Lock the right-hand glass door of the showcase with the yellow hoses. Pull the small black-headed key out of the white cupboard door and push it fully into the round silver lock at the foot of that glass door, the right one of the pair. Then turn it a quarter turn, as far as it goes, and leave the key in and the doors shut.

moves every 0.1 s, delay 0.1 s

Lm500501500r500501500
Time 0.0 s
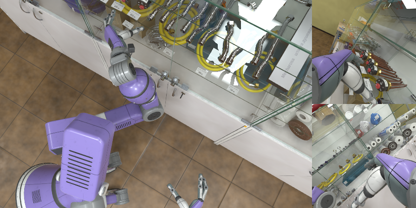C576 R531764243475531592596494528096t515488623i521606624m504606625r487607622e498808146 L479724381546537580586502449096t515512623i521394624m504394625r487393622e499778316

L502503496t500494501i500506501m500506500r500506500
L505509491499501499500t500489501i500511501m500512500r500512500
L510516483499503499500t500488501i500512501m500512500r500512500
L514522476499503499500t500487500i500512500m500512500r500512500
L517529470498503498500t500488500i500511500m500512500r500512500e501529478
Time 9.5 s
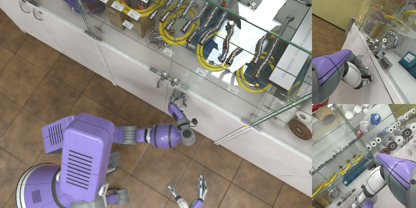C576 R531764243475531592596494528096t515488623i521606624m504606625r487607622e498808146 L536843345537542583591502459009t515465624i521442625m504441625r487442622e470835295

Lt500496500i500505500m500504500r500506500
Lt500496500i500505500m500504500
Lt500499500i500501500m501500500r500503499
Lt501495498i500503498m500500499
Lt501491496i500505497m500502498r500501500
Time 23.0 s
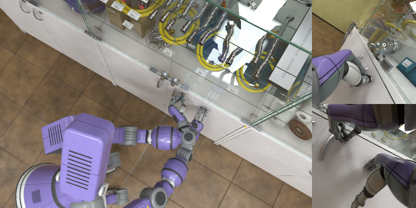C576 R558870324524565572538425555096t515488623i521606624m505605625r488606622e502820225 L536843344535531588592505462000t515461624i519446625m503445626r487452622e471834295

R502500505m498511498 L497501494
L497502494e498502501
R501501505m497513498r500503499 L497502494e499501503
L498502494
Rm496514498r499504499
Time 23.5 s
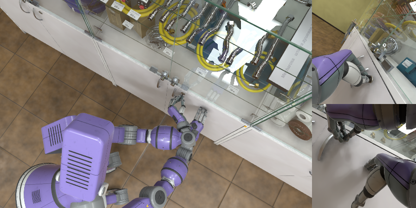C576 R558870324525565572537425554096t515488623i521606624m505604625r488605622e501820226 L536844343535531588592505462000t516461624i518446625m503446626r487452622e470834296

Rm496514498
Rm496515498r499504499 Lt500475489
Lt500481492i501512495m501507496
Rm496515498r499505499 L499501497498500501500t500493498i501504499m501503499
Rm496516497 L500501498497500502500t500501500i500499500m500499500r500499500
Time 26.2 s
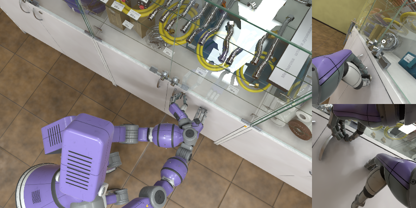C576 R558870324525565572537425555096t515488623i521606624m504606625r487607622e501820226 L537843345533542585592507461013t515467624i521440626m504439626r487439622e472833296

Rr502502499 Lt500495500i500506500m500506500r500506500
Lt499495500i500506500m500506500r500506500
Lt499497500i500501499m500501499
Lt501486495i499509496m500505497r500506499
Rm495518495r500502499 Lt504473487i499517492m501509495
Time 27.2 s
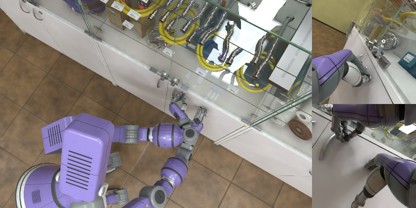C576 R558870324525565572537425555096t515488623i521606624m504606625r489607621e501820227 L537843345533542585592507461000t515459624i521446625m505445626r487452621e472833296

R503499506m495519496 L497505495504500498500
R504499507r498502500 L497507494506500496500
Rm495520496 L497507494506500497500
Rm495521495 L497507494504500498500
Rm494523495r497504500 L498505494499500501500
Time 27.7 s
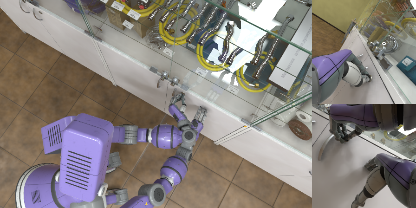C576 R558870325526564572536424554096t515488623i521606624m504603625r489605622e500819229 L537844345535531588592505462000t517460624i521446625m506445626r487453621e471834296

L498501495493500504500
Rm494524494r497505500 L498498495488500507500
Rr496505499 L498496495487500508500
Rm494525494r496506499 L498494495488499507500
Rm494525493 L498494494491499506500e504498494
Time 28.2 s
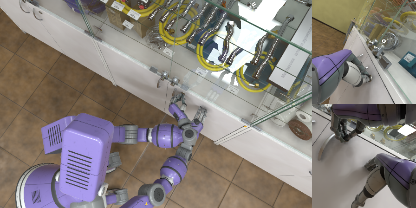C576 R558870325527563573536423553096t515488623i521606624m504604626r489605622e500820228 L537844345533545583592507460000t516460624i521447625m506446626r487453621e472833296

Rr495506499 L498496494497500502500
L498500493505500497500
Rm494526493r494507499 L498504493510500494500
Rr494507498 L498507493512500492500
Rm494526492 L498509493511500493500
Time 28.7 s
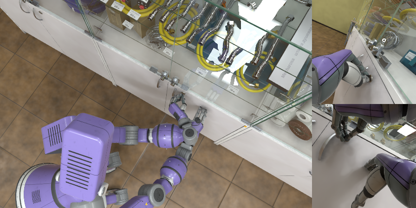C576 R558870325527563573536424553096t515488623i521606624m504604626r489606622e500820228 L536843345533542584592507461000t516461624i521447625m506446626r487453621e471834295

Rm494526492 L498509494508500496500
Rr494507498 L498506494502500499500
R504499507 L499503495495500503500e499501503
Rm495526492 L499501495492500504500e500499505
Rr494507498 L499502495495500503500
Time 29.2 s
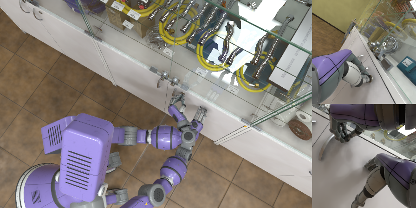C576 R558870325526564573536424554096t515488623i521606624m503605625r488606622e500820228 L536844344534536587592506461000t517460624i521447625m506446626r487453621e471834296

Rm495527492
Rm495527491
Rr494507498
R504498506
R503498505m496527491 L500502497
R502498504 L500502498
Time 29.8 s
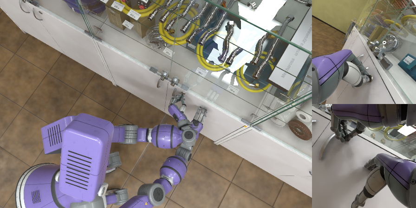C576 R558870325526564572536424554096t515488623i521606624m503606625r487607622e500820228 L536844344534538586592506461000t517460624i521447625m506446626r487453621e471833296

R502497503 L501502499
R502497502m496524492 L501503500
R502497502m497523493r498504499 L501504500
Rr498502499 L501505500
R502497503m498520494r499500500 L501507500
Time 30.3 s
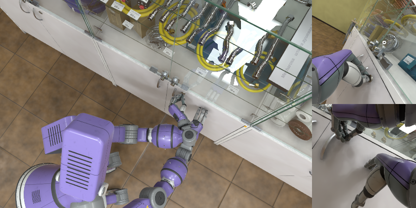C576 R557871324524566571538426556096t515488623i521606624m503610624r483611621e501821225 L536844345533539586592506462000t517460624i521447625m506446626r487453621e472833296

R502497503m498519494r500498500 L501508500
R502497503m499518494r505496501 L501509501
Rm499517494r505496501 L501510501
Rm499516495r504497501 L501510501
Rm500515495 L501510501
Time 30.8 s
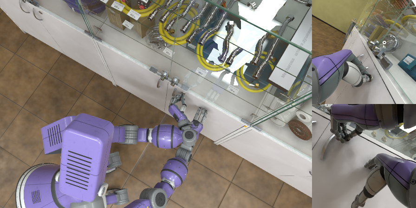C576 R557871323524566571538426556096t515488623i521606624m503611625r486608621e502821224 L537844345534538586592506462000t518459623i521446625m506445626r487453621e472833296

Rm500514496
Rm500513496
Rm500512496
Rm500511497
Rm500510497 L501510501
L501512501
Rm501509497 L501513501
Rm501509498 L501514501
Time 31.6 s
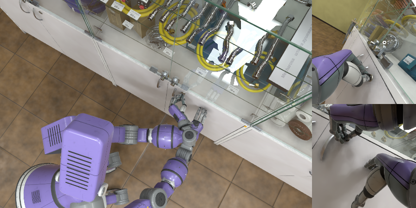C576 R557870324524566571538427556096t515488623i521606624m503610625r487607622e502820224 L537844345534537587592506462000t519459623i521446626m506445626r487453621e472833296

Rm501508498 L500515501
Rm501508498 L500515501
Rm501507499
Rm501506499
hold
Rm501506499
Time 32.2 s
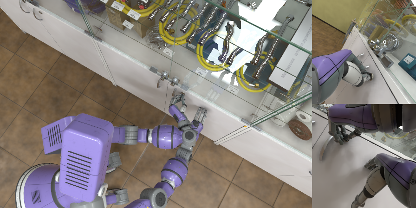C576 R558870324524566571538426556096t515488623i521606624m504609625r487607622e502820224 L537845344534537587592506461000t522458623i521445626m506444626r487453621e472833296

Rm502505499 L500513502
L500510502t499482493i499513495m499507497
Rm502504499 L500505502t499500500i500501500m500501500
L500502502t500501500i500499500m500499500r500499500
Rm501504499 Lt499501500i499499500m501499500r500498500
L498501498t499501499i500498499m500498499r500497500
Rm500503500 L494500491t500502499i500498499m500497499r500496500
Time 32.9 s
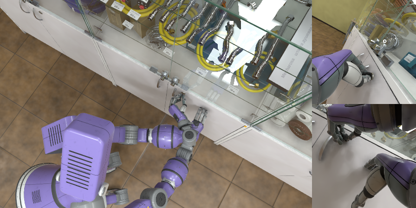C576 R558870324524566571538426556096t515488623i521606624m505608624r487607622e502820224 L536846344533539586592506461004t522461623i521443626m507442627r487451621e471834295

L490498483500501501500t497509500i500492499m499493499r500489500
L487496478500502503500t495511501i500493500m499494500r501491500
Rm501502500 L488497481500505507500t495507501m498496500r500490500e484511491
L494497492501509511500t496502501i500499500r500493501e484510497
Rm501502501 L499497500502511513500e486508503
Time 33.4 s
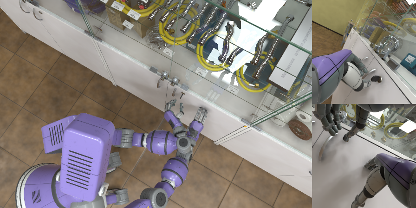C576 R558870324524566571538426556096t515488623i521606624m504608625r487607622e502820224 L531844336536542584589513456021t517471624i521435625m505435626r488439621e466838292

L500496503502512513500
L500496502502512514500
Rm500502500 L501496502502512514500
L501496502501512514500
L500496502501512514500
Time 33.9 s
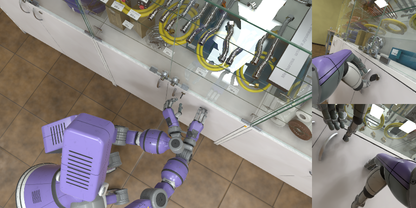C576 R558870324524566571538426555096t515488623i521606624m504607625r487607622e502821224 L532842336542549576571535439020t515470624i521436625m504435626r487435622e458841296

L500496503502512513500
L501497503502511513500
Rm500502500 L501496502501511514500e490501516
L500496502501512514500
L500496502501512514500
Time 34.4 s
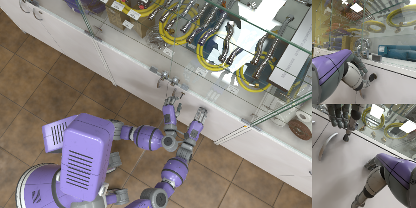C576 R558870324524566571538426556096t515488623i521606624m504607625r487607622e502821224 L532840337544559568545552427020t515470624i521435625m504435626r487435622e452843303

Rm500501500 L501496502501512513500
L502496502501512513500e489501505
L501496503501512514500e489502503
L501496502502512514500
Rm501502500 L501496502502512513500
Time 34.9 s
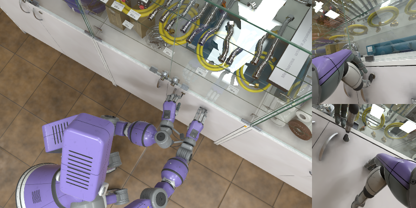C576 R558870324524566571538426556096t515488623i521606624m504606625r487607622e502820224 L532838338541569559509561422020t515470624i521435625m504435626r487435622e445843309

L501496502501512513500
L501496502501511514500
L501496502501511514500
L501496502501512513500
L501496502501512513500
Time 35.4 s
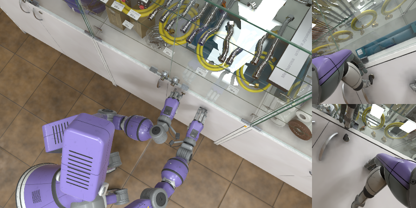C576 R558870324524566571538426556096t515488623i521606624m504606625r487607622e502820224 L533836338535578552477561425020t515470624i521435625m504435626r487435622e443841317

L501497502501510511500
L501497502501507508500
L501498501500505506500
Rm500503499 L501499501500503504500
hold
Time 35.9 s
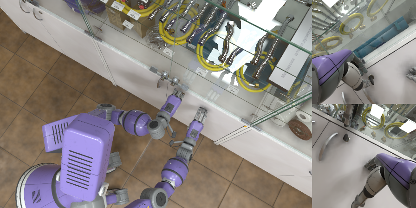C576 R558870324524566571538426556096t515488623i521606624m504606625r487607622e502820224 L533835339530582549459558429020t515470624i521435625m504435626r487435622e442839321

L500500500
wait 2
Rm500502500
L500500500
hold
L500499499
Rm500503501
L500500500
hold
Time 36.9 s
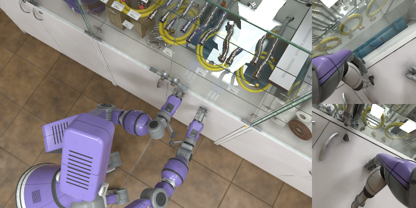C576 R558870324524566571538426556096t515488623i521606624m504606626r487607622e502820224 L533835339529582549458558430020t515470624i521435625m504435626r487435622e443839322

hold
Lt514494500i500489502m500495501r500499500
Rm501503499 Lt538477492i502460498m499472505r499486502
Lt548459477i504442487m499440497r498465502
Lt534447462i504445477m500430482r496439489
Lt503446457i503459475m501444476r496437473
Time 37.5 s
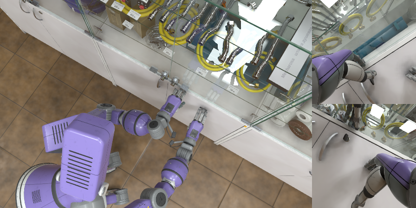C576 R558870324524566571538426556096t515488623i521606624m504606625r487607622e502820224 L533835338529582549458557429031t554450617i523400625m503408631r486419625e442839322

Rm500503500 Lt491465471i503466476
Lt492487489i502480488r500489492
Lt498501502i499492496m501470485r500496497
Lt497514511i494515508m500504499r500513507
Lt488528513i492543511m501553486r504562508
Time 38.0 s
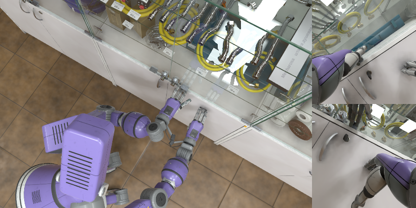C576 R558870324523566571538427556096t515488623i521606624m504606626r487607622e502820224 L531837336528583548458556428000t561399576i524385618m503386627r483367609e442840320

Lt476540508i494557506m503565456r507588476
Rm500504499 Lt469542495i499549499m502548448r506571453
Lt477527493r504529455
Lt487515495
Lt494507498i500505499m500501497r500501493
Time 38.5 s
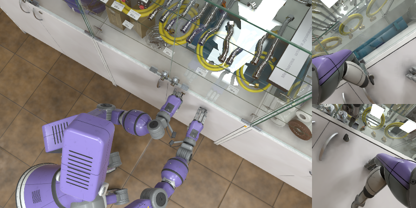C576 R558870324524566571538426556096t515488623i521606624m504607625r487607622e502820224 L533835339529582550459558430000t528449584i517448626m506456578r490460575e442839322

Lt497504498i500504499r500499496
R500500501 L501501501499498499500
L502502503499496497500i500501500
L503502504499494496500i500499500
L503502505499493496500
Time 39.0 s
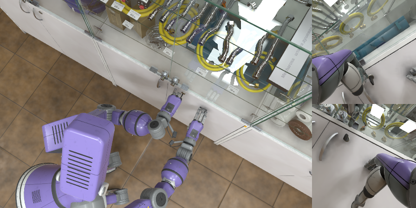C576 R558870324524566571538426556096t515488623i521606624m504606625r487607622e502820224 L533835339530582550462558428000t521456580i517453624m506457575r490460567e443839321

L503502505498493496500
L503503505498493496500
L503502505498492496500i500498501
L503502505498492496500
L504502505499493496500
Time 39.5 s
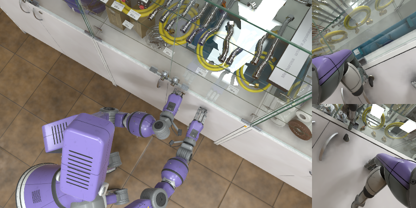C576 R558870324524566571538426556096t515488623i521606624m504606625r487607622e502820224 L535836342529581551478557421000t521456580i518454624m506457575r490460567e448840316

L503503505499494496500
L503505505499496497500
L503506505499498498500
L502504503
hold
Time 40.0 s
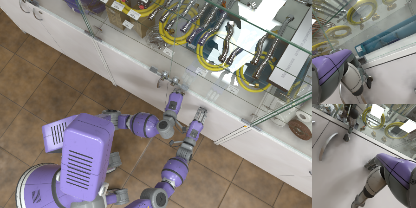C576 R558870324524566571538426556096t515488623i521606624m504606625r487607622e502820224 L536838345529580552487557419000t521456580i518452625m506457575r490460567e449840315

hold
Rm499503500
hold
L500500501
L499500503
L499501502
L500502501
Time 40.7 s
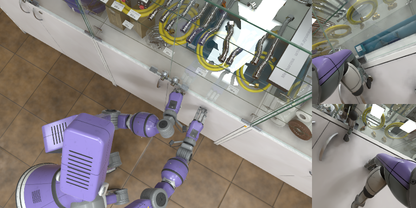C576 R558870324524566571538426556096t515488623i521606624m504606625r487607622e502820224 L536839345529580552487557419000t521456580i518452625m506457575r490460567e449840315

Rm500504500 L500503500
L500504500
L500505500
L500506500i499500500
L500508501
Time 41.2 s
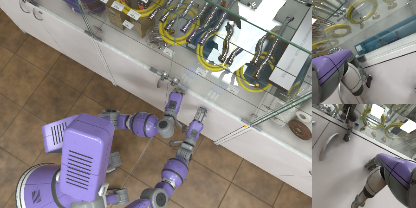C576 R558870324524566571538426556096t515488623i521606624m504606626r487607622e502820224 L536839345530580552488557419000t521456580i518452625m506457575r490460567e449840315

L500510501
L500511502
L500512502i500502499
Rm501503499 Li500503499
hold
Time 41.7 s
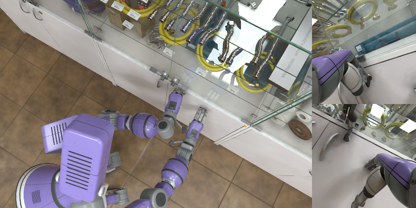C576 R558870324523566571538427556096t515488623i521606624m504607626r487607622e502820224 L536840345531579553488558419000t521456580i517449625m506457575r490460567e448841314

L500512503i500503499
Li501505498
hold
L500513503i501505499
L500514504
L500515504i500505498
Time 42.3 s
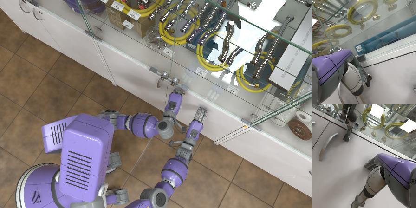C576 R558870324523566571538427556096t515488623i521606624m504607625r487607622e502820224 L536840345531579553488558420000t521456580i517449625m506457575r490460567e448841314

L500515504i500506498
Li500504499
L500516503
Li501505498
Rm500502499 Li501506498
Rm500501499 Li501505498
L499515504
Rm499501500 L498514504
Rm499500501 L498514504
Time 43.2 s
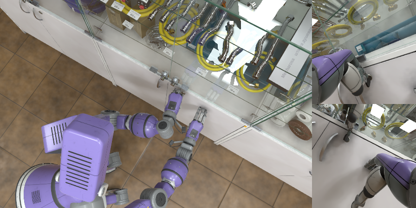C576 R557870324523566571538427556096t515488623i521606624m504608624r487607622e502820224 L536840345531579553488558420000t521456580i517451625m506457575r490460567e448841314

L497514504
Li500504499
hold
hold
L499510503i500506498e500499503
L500506502
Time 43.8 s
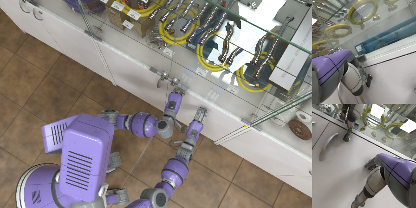C576 R558870324523566571538427556096t515488623i521606624m504607625r487607622e502820224 L536840345532579552488558420000t521456580i517451625m506457575r490460567e447841315

L500503502
Rm500501500 L500500500499499502500
L500498499
L500497498
Rm500501500 L498498497
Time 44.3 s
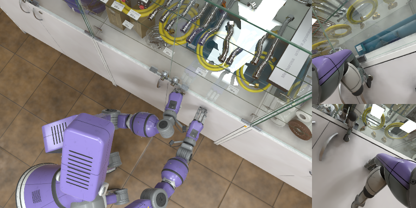C576 R558870324524566571538426556096t515488623i521606624m504606625r487607622e502820223 L536839345529580552488557419000t521456580i518455623m506457575r490460567e449840315

L496500496i500499500
L497502496i500498501
L498503497
L499504499
L500504500i499498501
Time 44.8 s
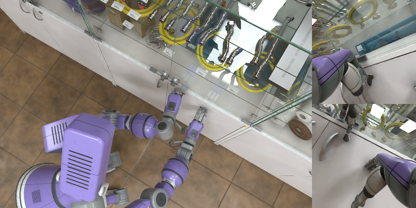C576 R558870324524566571538426556096t515488623i521606624m504606625r487607622e502820224 L535839343529580552487557419000t521456580i518454624m506457575r490460567e448841314

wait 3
L501503502
L501505502
Rm500502500 L501506503
L501508503
L501510503
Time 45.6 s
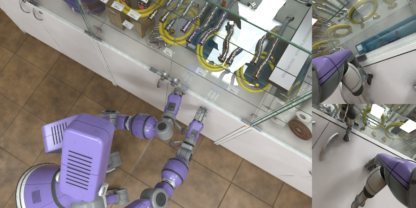C576 R558870324523566571538427556096t515488623i521606624m504606625r487607622e502820224 L535840343529580552488557419000t521456580i517454624m506457575r490460567e448841314

L502511504
Rm501501500 L502511504
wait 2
L502512504
L502513504
L502514505i500498501
L502515505
Li499496501
Rm499500500
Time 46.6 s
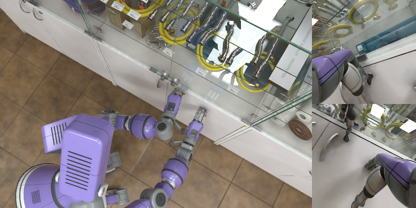C576 R557869324523566571538427556096t515488623i521606624m505607625r487607622e502820224 L535840343530579553488558419000t521456580i518454624m506457575r490460567e447841314

hold
hold
L502515505
hold
L502516506i499495502
L502517506
hold
Li499494502
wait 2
L503518507i499494502
L503519507
L503520507
L503520508i499493502
hold
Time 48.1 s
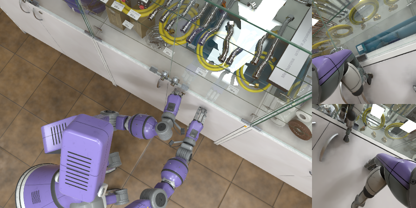C576 R557869324523566571538427556096t515488623i521606624m504607626r487607622e502820224 L535840343531579553489558420000t521456580i517453624m506457575r490460567e447841314

L503520508
Li499492502
hold
R501503501
R499503495 L502515506
R498502487 L502509504
R503501478 L501503502i498491503
R508501473 L499498499499500501500
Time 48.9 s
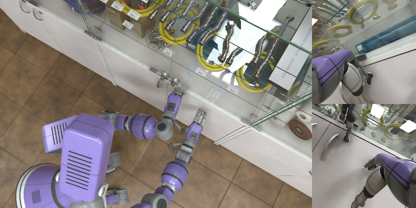C576 R557870318523567571538427556096t515488623i521606624m504607626r487607622e504823214 L535840343529580552488557419000t521456580i517452625m506457575r490460567e448841314

R514501470 L497496496500497497500
R518500468 L495496492500494493500i499495501
R521499468 L494498489499492491500i501506498
R521500469 L493500490499491489500i501508498
R521500470 L493501490500490488500e500503489
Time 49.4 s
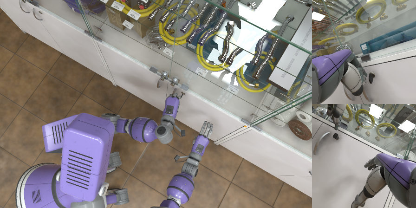C576 R566870303523567571538427556096t515488623i521606624m504607626r487607622e508821204 L533838340533578554501557418000t521456580i516447626m506457575r490460567e448842310

R519501472 L494501490500490488500
R514501479 L496502491500490488500
R510501485 L496503494499490488500
R505500493 L498503496499490488500
R502500497 L499503498500490488500
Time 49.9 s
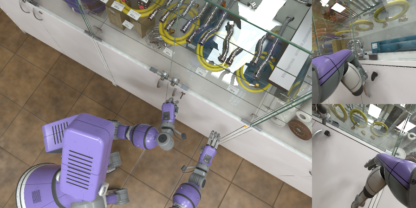C576 R573870292523567571538427556096t515488623i521606624m504607626r487607622e512817199 L530839336540569561531552420000t521456580i517452625m506457575r490460567e449844302

L499504498500490488500
L499504498499490489500
L499504498499490489500
L499504497500490488500
L499503497500490488500
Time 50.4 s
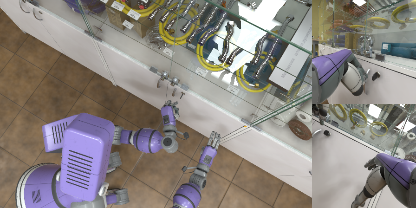C576 R573870292523567571538427556096t515488623i521606624m504607626r487607622e512817199 L530840335542561567554543427000t521456580i517452625m506457575r490460567e452844297

L499503498499490488500
L500503498499490488500
L500504498499490488500e509497494
L499504497500490488500e509496499
L499503498500490488500e509496499
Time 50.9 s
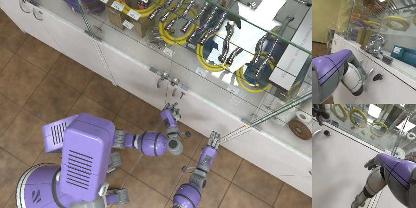C576 R573870292523567571538427556096t515488623i521606624m504607626r487607622e512817199 L529842334541553574574528439000t521456580i517452625m506457575r490460567e456842292

L499504498499490488500e510495499
L500504498499491488500e509495498
L500503498499491489500e509496493
L500503498499492490500
L500502498500494492500
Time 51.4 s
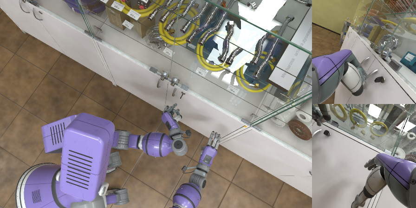C576 R573870292523567571538427556096t515488623i521606624m504607626r487607622e512817199 L529843333538545581588510453000t521456580i517452625m506457575r490460567e461840290

L500501499500495495500
hold
hold
hold
Lt500500502i500497501
Lt499502518i499483504m500499511r500501504
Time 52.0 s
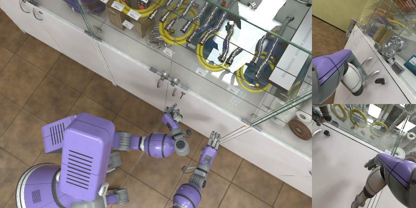C576 R573870292523567571538427556096t515488623i521606624m504607626r487607622e512817199 L529844333536542583591504458000t521456580i517452625m506457575r490460567e463839288

Lt497519538i500467504m499490531r499499525
Lt495542540i502457501m498462546r497473550
Lt495551523i504462497m498441536r496446548
Li504473495m499449516r498438526
L500500499500500499500t499517498m500476501r500466506
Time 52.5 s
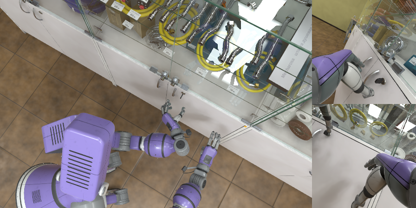C576 R573870292523567571538427556096t515488623i521606624m504607626r487607622e512817199 L529844333536542583591504458079t515501625i519404627m504410625r487422622e463839288

Lt500507498m500491499r501484498
Lr500493498
Lm500497501r500494499
hold
hold
hold
